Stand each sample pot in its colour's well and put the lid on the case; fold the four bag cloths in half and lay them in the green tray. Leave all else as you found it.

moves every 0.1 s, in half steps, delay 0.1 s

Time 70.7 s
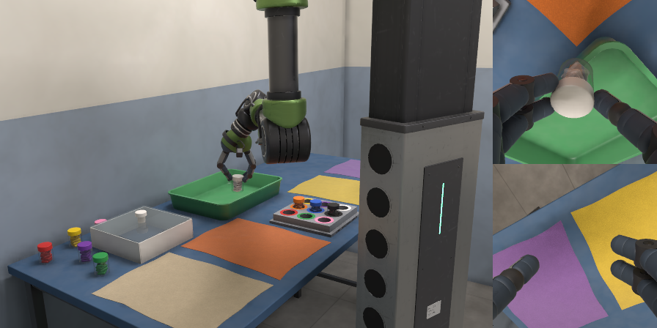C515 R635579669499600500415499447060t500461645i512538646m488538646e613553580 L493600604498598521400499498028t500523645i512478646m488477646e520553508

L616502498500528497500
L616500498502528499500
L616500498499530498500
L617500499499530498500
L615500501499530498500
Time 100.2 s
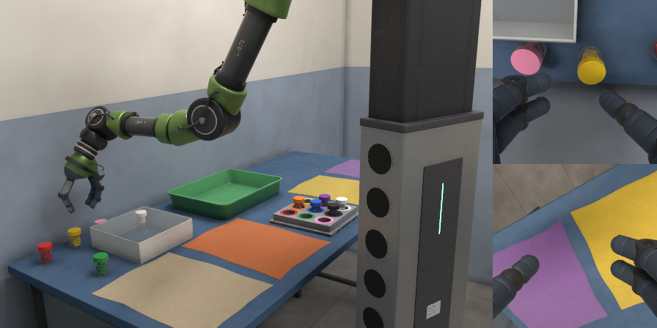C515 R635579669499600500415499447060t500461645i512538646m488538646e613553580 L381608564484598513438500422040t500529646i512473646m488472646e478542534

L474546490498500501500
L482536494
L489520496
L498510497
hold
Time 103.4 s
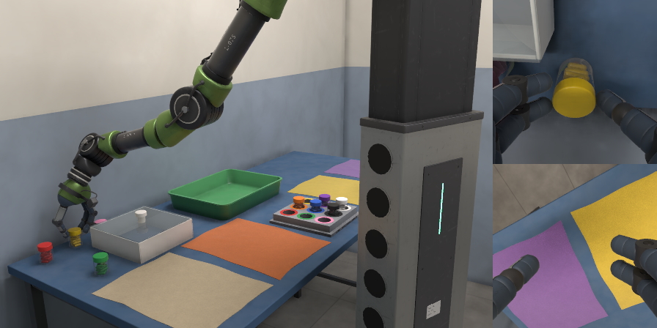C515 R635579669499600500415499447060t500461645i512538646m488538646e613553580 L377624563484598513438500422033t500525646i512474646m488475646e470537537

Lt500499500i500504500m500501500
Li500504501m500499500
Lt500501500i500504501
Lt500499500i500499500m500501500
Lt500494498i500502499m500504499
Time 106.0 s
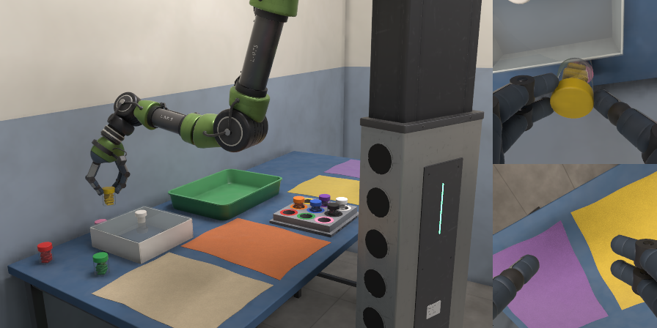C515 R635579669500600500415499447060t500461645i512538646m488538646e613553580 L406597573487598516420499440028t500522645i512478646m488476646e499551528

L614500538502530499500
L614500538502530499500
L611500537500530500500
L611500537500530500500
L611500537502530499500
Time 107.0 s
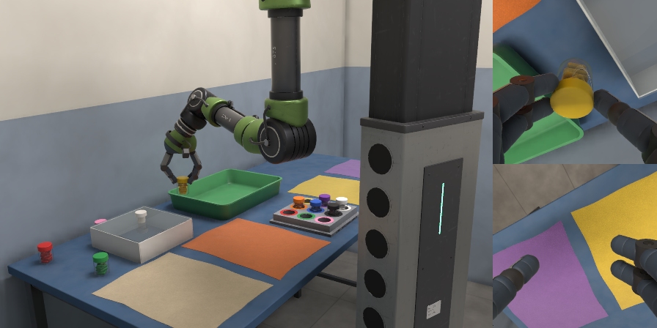C515 R635579669499600500415499447060t500461645i512538646m488538646e613553580 L455596590495598521402499482028t500522645i512478646m488476646e522553510

L614502538499530498500
L612500539502530499500
L611500537502530499500
L611500537502530499500
L612500539500530497500
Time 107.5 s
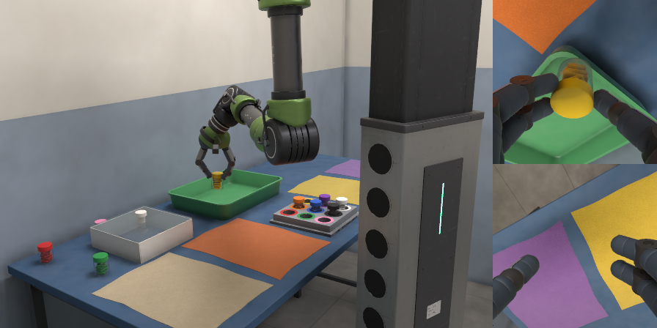C515 R635579669499600500415499447060t500461645i512538646m488538646e613553580 L480596599500598521400499505028t500522645i512478646m488476646e522553504

L612500539500530497500
L612500539500530497500
L612500539502530499500
L612502539502530499500
L612502539500530497500
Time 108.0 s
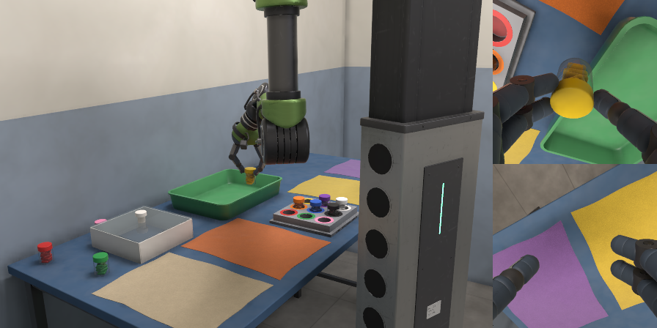C515 R635579669499600500415499447060t500461645i512538646m488538646e613553580 L502595606504598520403499525028t500522645i512478646m488476646e520553505

L612500539500530497500
L613500540500530497500
L613500540499530498500
L611500540500530500500
L605506537502528499500
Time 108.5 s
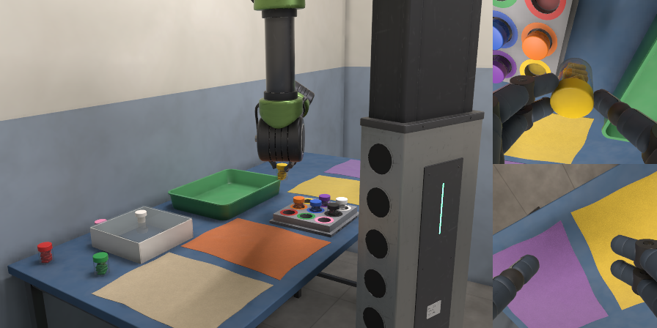C515 R635579669499600500415499447060t500461645i512538646m488538646e613553580 L527595615509598518411499546028t500522645i512478646m488476646e518554512

L594518532500524497500
L571542523500518497500
L545564515
L525576506
L514572504
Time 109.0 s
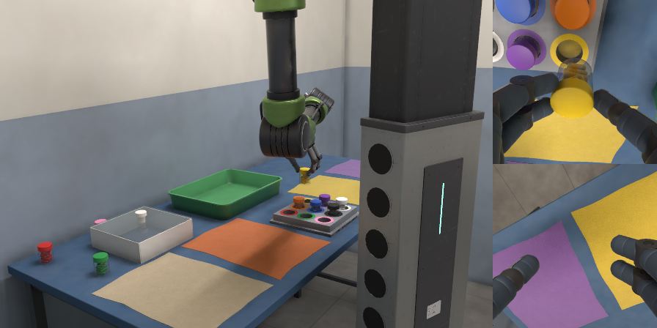C515 R635579669499600500415499447060t500461645i512538646m488538646e613553580 L544603621512598517419500558028t500522645i512478646m488476646e521553520

L508558501
L506544501
L503526498
hold
hold
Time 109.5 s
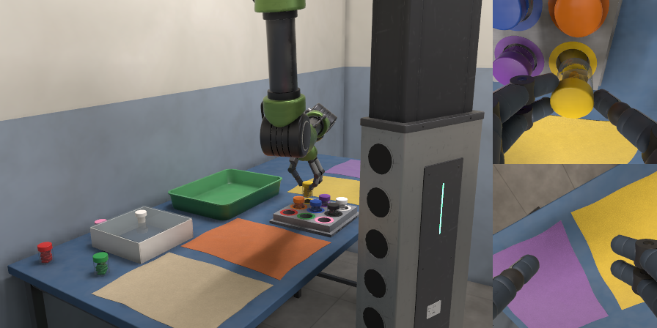C515 R635579669499600500415499447060t500461645i512538646m488538646e613553580 L545613621512598517419500558028t500522645i512478646m488476646e521553521

L499502498
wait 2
L500506497500502500500
L500510497
L502512496
L500512497
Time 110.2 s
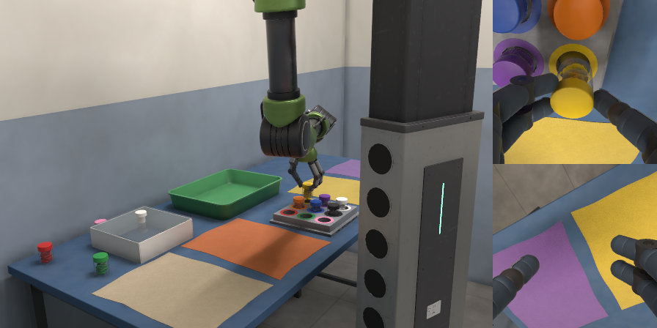C515 R635579669499600500415499447060t500461645i512538646m488538646e613553580 L545614621512598517419500559028t500522645i512478646m488476646e521553521

L500514497
L500514497
L499514498
L500514500
L499514498
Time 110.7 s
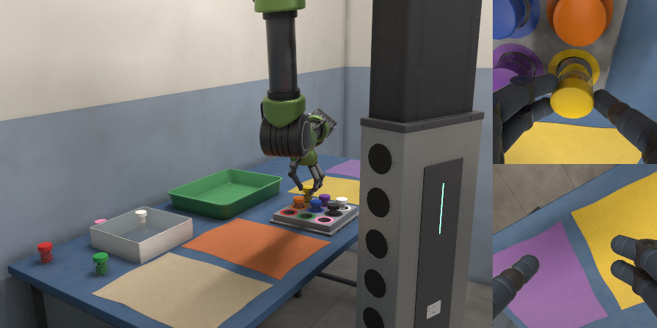C515 R635579669499600500415499447060t500461645i512538646m488538646e613553580 L545617621512598517419500559028t500522645i512478646m488476646e521553521

L500514497
L500514497
L500514500
L500514500500502500500
L500514500
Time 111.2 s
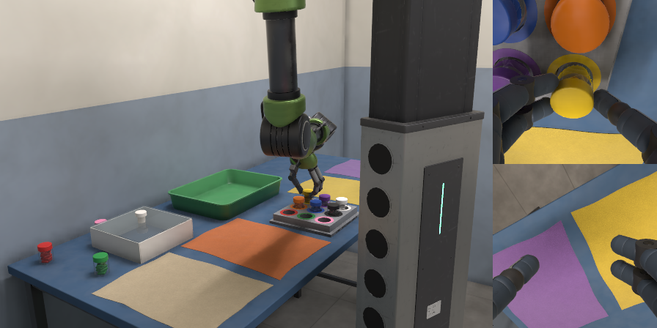C515 R635579669499600500415499447060t500461645i512538646m488538646e613553580 L545620621512598517419500559028t500522645i512478646m488476646e522553522

L499512498
L499508498
L499506498
L500508497
hold
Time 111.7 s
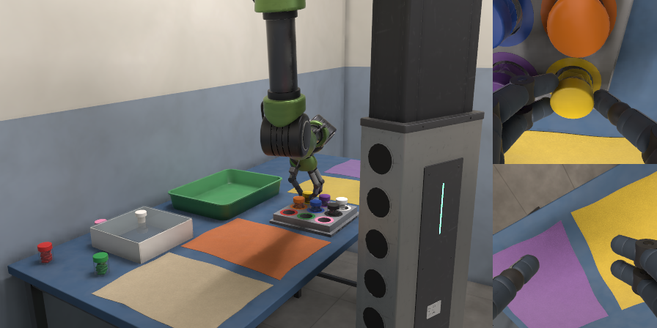C515 R635579669499600500415499447060t500461645i512538646m488538646e613553580 L545621621512598517420500560028t500522645i512478646m488476646e522553522

L500500497
hold
hold
L500502500
hold
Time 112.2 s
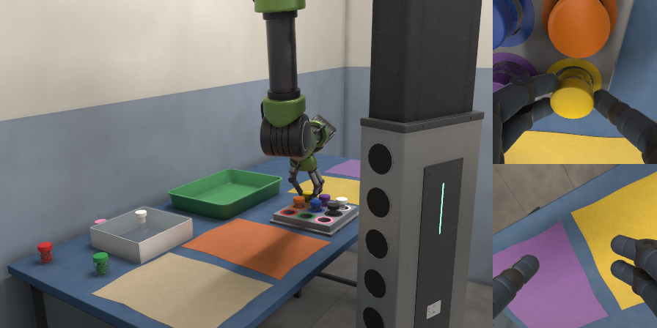C515 R635579669499600500415499447060t500461645i512538646m488538646e613553580 L545621621512598517420500560028t500522645i512478646m488476646e522553522

hold
Lt500495499i500505499m500505499
Lt500499500i500501500m500501500
Lt500501500i500499500m500499500
Lt500502500i500497500m500497500
Lt500503500i500496500m500496500
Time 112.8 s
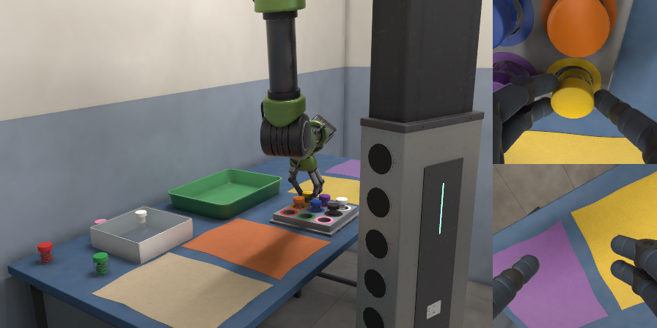C515 R635579669499600500415499447060t500461645i512538646m488538646e613553580 L545621621512598517420500560031t500524645i512477646m488475646e522553522

hold
Lt500503500i500497500m500499500
hold
Lt500502500
Li500499500
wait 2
L500484497
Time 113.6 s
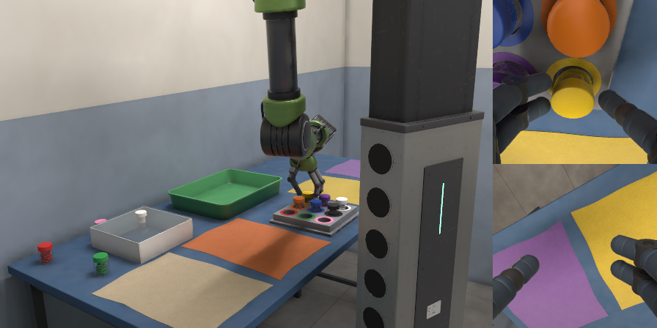C515 R635579669499600500415499447060t500461645i512538646m488538646e613553580 L545621621512598517420500560039t500529646i512473646m488472646e522553522

L500464497
L499438498
L492422496500498500500
L471426490500490500500
L446444484500482500500
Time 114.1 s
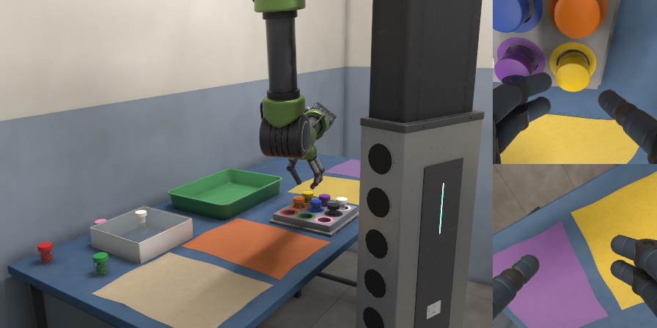C515 R635579669499600500415499447060t500461645i512538646m488538646e613553580 L544608620512598517419500558039t500529646i512473646m488472646e521553520

L420470476498474501500
L402488470498468501500
L393496467498466501500
L388498468500464500500
L388500468500464500500
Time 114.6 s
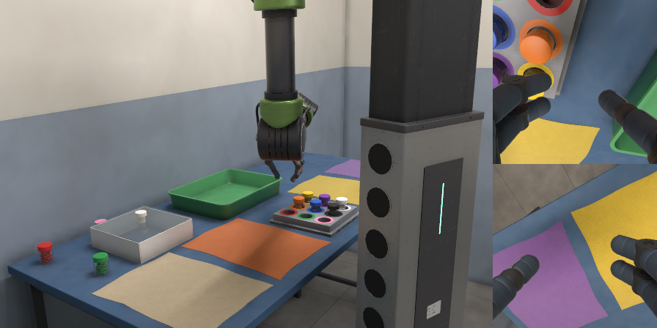C515 R635579669499600500415499447060t500461645i512538646m488538646e613553580 L523604615508598519408500538039t500529646i512473646m488472646e519554513

L387500467501464502500
L389500466501464502500
L389500466500464503500
L390500467498464501500
L388500468498464501500
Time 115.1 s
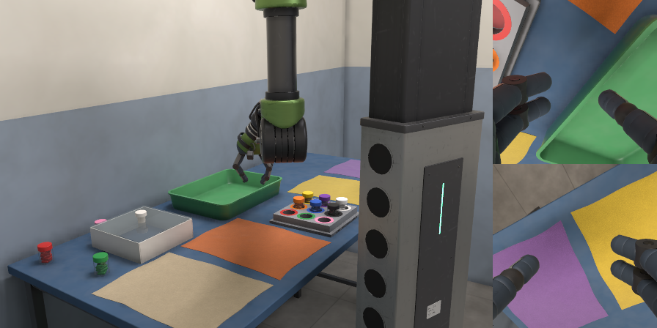C515 R635579669499600500415499447060t500461645i512538646m488538646e613553580 L501604608504598521401501515039t500529646i512473646m488472646e519553508

L388500468500464503500
L388500468500464503500
L388500468500464503500
L388500468500464500500
L388500468500464500500
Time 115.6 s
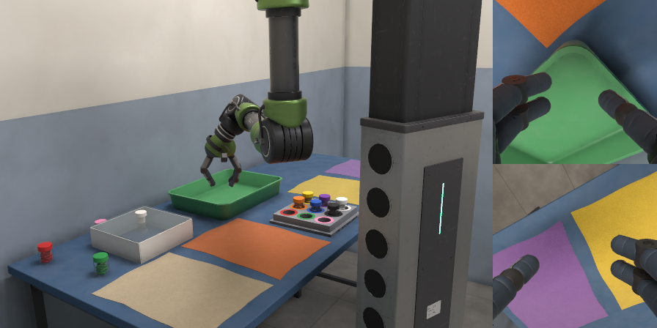C515 R635579669499600500415499447060t500461645i512538646m488538646e613553580 L476603602498598520401500487039t500529646i512472646m488472646e520553510

L388500468498464501500
L388498468500464503500
L388498468500464503500
L388500468500464503500
L388500468498464501500
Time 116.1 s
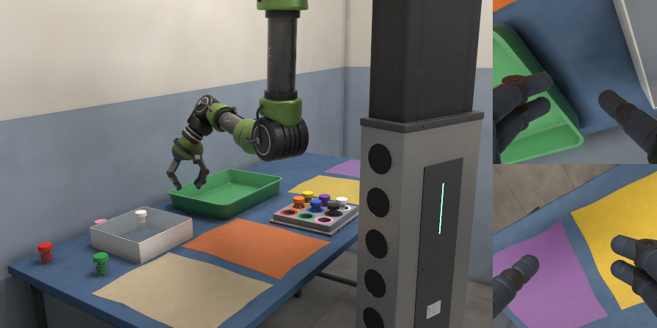C515 R635579669499600500415499447060t500461645i512538646m488538646e613553580 L449603594492598519409501458039t500529646i512472646m488472646e516553519

L388500468498464501500
L388498468498464501500
L390498467500464503500
L389498466500464503500
L389498466500464500500
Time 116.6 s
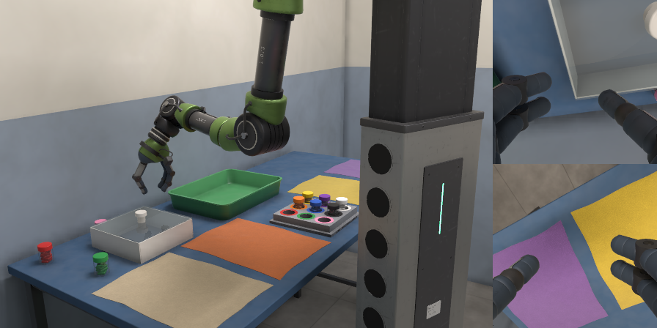C515 R635579669499600500415499447060t500461645i512538646m488538646e613553580 L426603588487598516422500438039t500529646i512472646m488472646e508552527

L388500468500464500500
L390500470500466500500
L394506469498468501500
L409522472498474501500
L426540477500482503500
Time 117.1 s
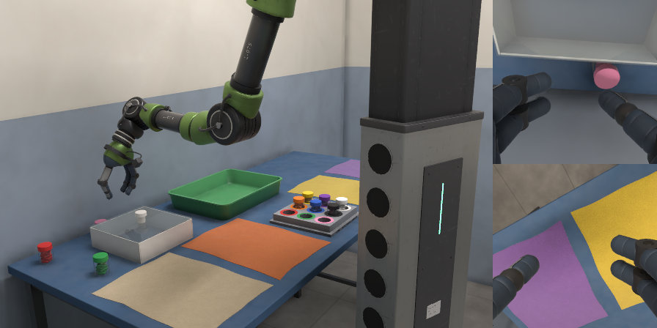C515 R635579669499600500415499447060t500461645i512538646m488538646e613553580 L402603581484598512441501420039t500529646i512472646m488472646e492547536

L446550484
L462554487
L473548491
L481536492500500500500
L489520496
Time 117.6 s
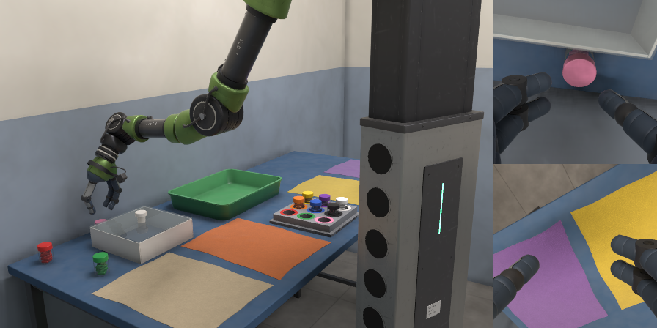C515 R635579669499600500415499447060t500461645i512538646m488538646e613553580 L391614578483598511445500416039t500529646i512472646m488472646e482542540

hold
L500504497
hold
L502502499
Lt500504500i500496500m500496500
L502506499
L502510499
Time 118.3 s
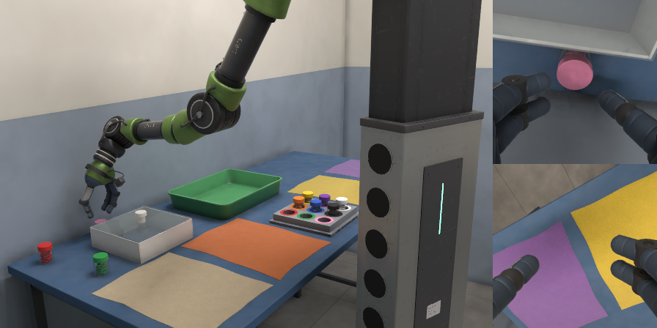C515 R635579669499600500415499447060t500461645i512538646m488538646e613553580 L390615578483598511445500416041t500530646i512472646m488472646e480541541

L502514499
L502514499
L503514498
L503514498
L503516498
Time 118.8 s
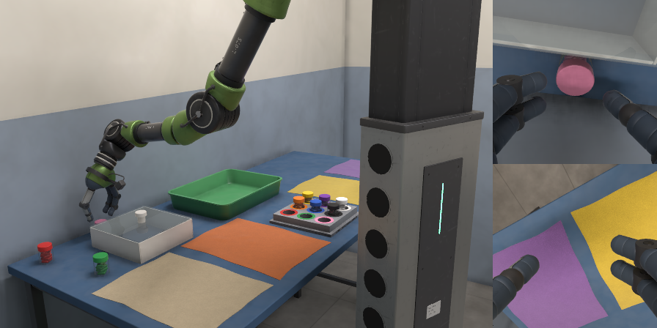C515 R635579669499600500415499447060t500461645i512538646m488538646e613553580 L391618578483598511445500416047t500533646i512469646m488469646e479541541

L502514499
L503514498
L503514498
L503516498501500502500
L502516499
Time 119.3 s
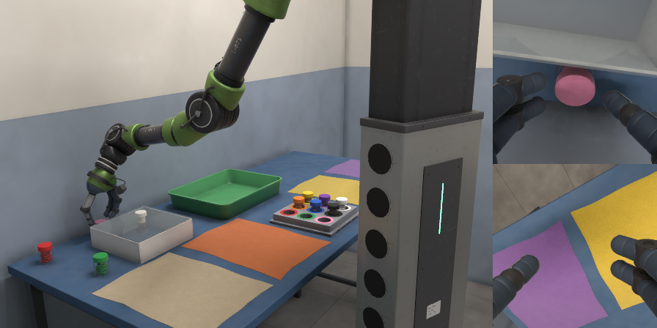C515 R635579669499600500415499447060t500461645i512538646m488538646e613553580 L391621578483598511445500416047t500533646i512469646m488469646e479541541

L503516498
hold
L502506499
hold
hold
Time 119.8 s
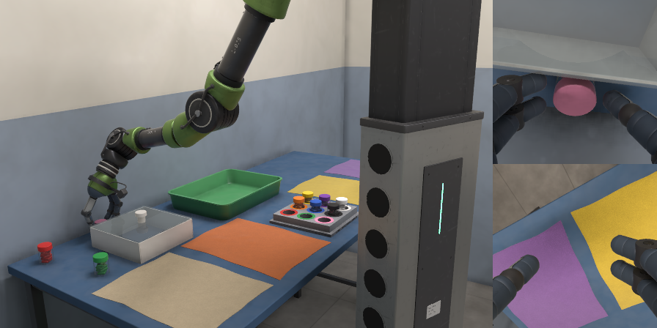C515 R635579669499600500415499447060t500461645i512538646m488538646e613553580 L391624578482598512445500416047t500533646i512469646m488469646e479540541

hold
Lt500495500i500505500m500505500
hold
Lt500495500m500505500
Lt500495500i500505500m500505500
Lt500495500i500505500m500505500
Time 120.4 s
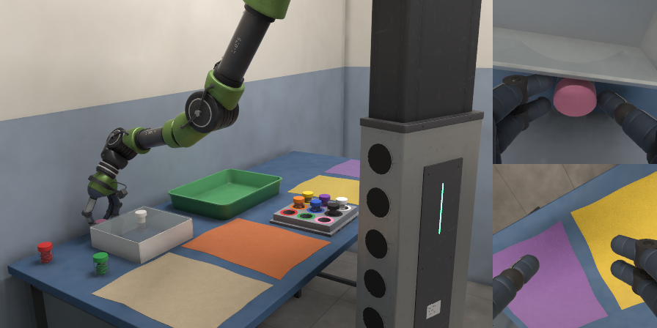C515 R635579669499600500415499447060t500461645i512538646m488538646e613553580 L391624578482598512445500416037t500527646i512473646m488473646e479540541

Lt500495500m500505500
Lt500495500i500505500m500505500
Lt500500499m500499500
Lt500497499i500502500m500502500
Lt500492497i500504498m500505498
Lt500490497i500505498m500508498
